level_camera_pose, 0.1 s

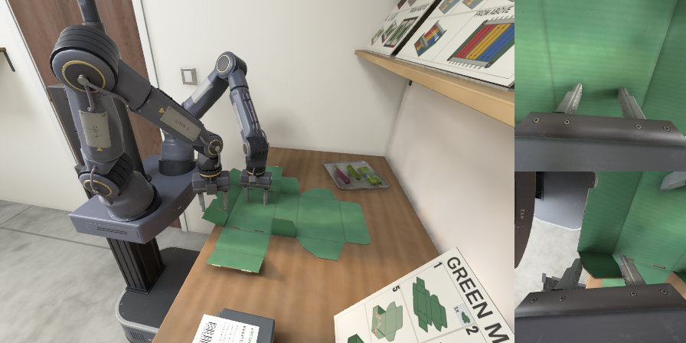R -142 482 611, -1 100 0, 99 1 16, 61. L -5 546 731, 0 100 0, -98 0 20, 60. Base. Camera 1381, 0 50 87, 100 0 0
R464621403499600500599501516061 L499637433500600500402500520060 B500500500

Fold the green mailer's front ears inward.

R471617402500600500599500516060 L498639433500600500402500520060
